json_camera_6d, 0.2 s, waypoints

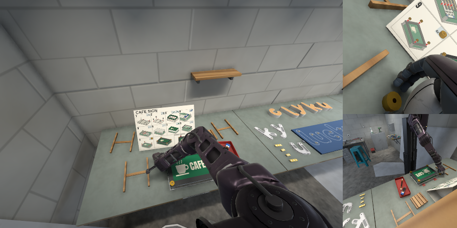R -96 322 784, 0 75 67, -38 -62 69, 38, tips 13 14 104, 20 64 105, 5 65 105, -8 34 56, -18 33 50. Base. Head -28 42. Camera 1606, 0 -74 -67
{"arm": {"position": [-0.096, 0.322, 0.784], "rotation": [-0.926, 0.250, -0.282, -0.377, -0.618, 0.690], "gripper": 0.038, "thumb": [0.013, 0.014, 0.104], "index": [0.020, 0.064, 0.105], "middle": [0.005, 0.065, 0.105], "ring": [-0.008, 0.034, 0.056], "little": [-0.018, 0.033, 0.050]}, "base": [0.000, 0.000, 0.000], "head": [-0.484, 0.732]}

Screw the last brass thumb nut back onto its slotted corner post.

{"arm": {"position": [-0.095, 0.329, 0.790], "rotation": [-0.928, 0.249, -0.277, -0.373, -0.619, 0.691], "gripper": 0.029, "thumb": [0.013, 0.019, 0.104], "index": [0.020, 0.060, 0.105], "middle": [0.005, 0.061, 0.105], "ring": [-0.008, 0.034, 0.056], "little": [-0.018, 0.033, 0.050]}, "base": [0.000, 0.000, 0.000], "head": [-0.483, 0.733]}
